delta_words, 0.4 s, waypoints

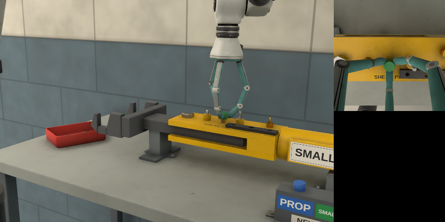R 154 266 1052, -1 100 -3, 48 -2 -88, 18, tips 0 -15 198, 12 8 199, -14 9 199. Base. Camera 420, 0 24 97, 100 -1 0

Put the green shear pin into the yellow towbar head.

R down 10 tipaway 0 close 15t500515495i478486489m524485489 B500500500
